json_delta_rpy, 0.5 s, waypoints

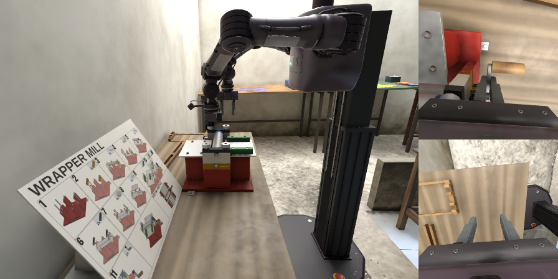R 401 -269 152, 0 0 -100, -100 1 0, 47. L 472 2 106, 0 0 -100, -1 -100 0, 7. Base. Camera 406 954 440, 8 -94 -34, -100 -7 -4

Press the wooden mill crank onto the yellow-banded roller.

{"right": {"position": {"x": -0.1, "y": 0.5, "z": 0.2}, "rotation": {"roll": 0.3, "pitch": 0.2, "yaw": 0.0}}, "left": {"position": {"x": -0.2, "y": -6.4, "z": 0.3}, "rotation": {"roll": -0.5, "pitch": -0.1, "yaw": 0.0}, "grip": 0.00}, "base": {"forward": 0.0, "left": -0.2, "turn_left": 0.0}}
